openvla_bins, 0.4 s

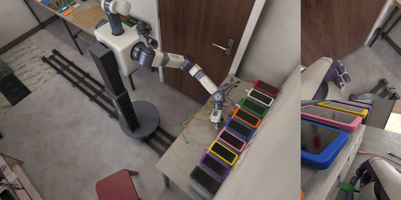R 499 189 1351, 44 72 53, -63 67 -39, 5, tips 18 32 107, 18 59 108, 7 45 64, -10 43 57, -21 41 52. L 22 -438 1665, 2 96 26, -81 17 -57, 14, tips 17 -26 106, 17 -67 108, 7 -43 74, -10 -40 66, -21 -39 60. Base. Camera 2104, -10 -54 -84

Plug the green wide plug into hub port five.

129 128 128 128 128 128 0 129 137 123 130 121 124 128 128 128 128 128 128 128 128 128 128 128 128 128 128 128 39 128 128 128 128 128 128 128 128 128 128 128 128 128 128 128 128 128 128
